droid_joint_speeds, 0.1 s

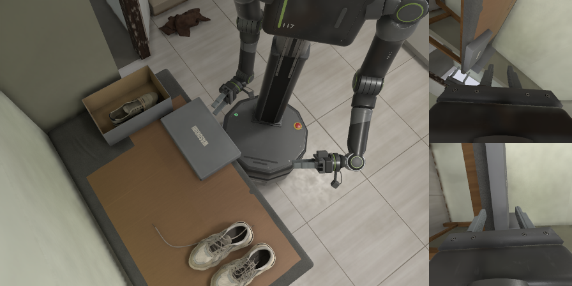R joints -26 -7 39 21 73 -98, 187 -271 24, 87 -48 -10, 8 -7 99, 65. L joints 3 5 64 94 -78 12, 421 76 150, 20 -97 -12, 57 2 82, 30. Torso joints 923. Camera 902 -156 1381, -38 -6 -92, -19 98 2

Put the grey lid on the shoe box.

[0.09, 0.04, -0.02, 0.05, -0.06, -0.01, 0.45, -0.01, 0.00, 0.01, 0.00, 0.00, 0.00, 0.73, 0.000]
